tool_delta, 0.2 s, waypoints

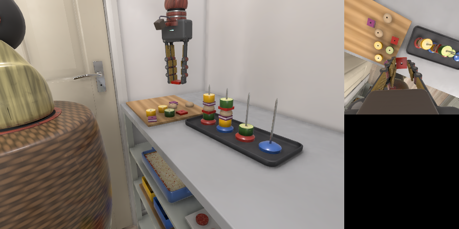R 17 105 685, 0 100 2, 80 1 -60, 33. Camera 279, -1 33 94, 100 3 0

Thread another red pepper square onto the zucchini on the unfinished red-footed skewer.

R500559488498499511498
